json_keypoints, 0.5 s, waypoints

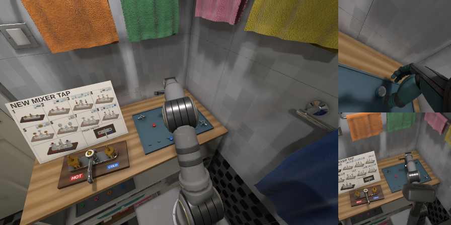R 608 -178 85, -1 1 -100, 86 -51 -1, 44, tips 12 11 104, 20 68 106, 5 68 106. Base. Camera 14 121 623, 65 -32 -69, -45 -90 0
{"arm": {"points": [608.9, -178.9, 204.6, 580.4, -161.3, 85.0, 635.7, -194.5, 84.3], "thumb": [12.3, 10.6, 104.3], "index": [20.5, 67.7, 105.7], "middle": [5.2, 67.6, 105.8]}, "base": [0.0, 0.0, 0.000]}

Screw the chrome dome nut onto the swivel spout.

{"arm": {"points": [611.8, -186.3, 140.1, 584.5, -169.5, 20.1, 640.1, -202.7, 20.2], "thumb": [12.2, 11.6, 104.3], "index": [20.5, 66.7, 104.7], "middle": [5.2, 68.3, 105.8]}, "base": [0.0, 0.1, 0.000]}
